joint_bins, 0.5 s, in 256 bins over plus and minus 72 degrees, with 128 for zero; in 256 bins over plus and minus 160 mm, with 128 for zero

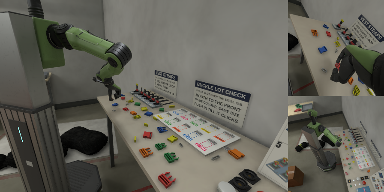R joints -54 72 142 -61 80, 262 -310 84, -6 -4 -100, 98 -20 -5, 11, tips 18 29 107, 18 65 108, 7 43 74, -10 40 66. Torso joints 750. Base. Camera -579 -788 439, 91 28 -32, 30 -95 1

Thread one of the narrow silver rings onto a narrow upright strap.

136 95 111 148 95 30 128 128 128 128 128 128 128 128 128 128 128 128 128 128 128 128
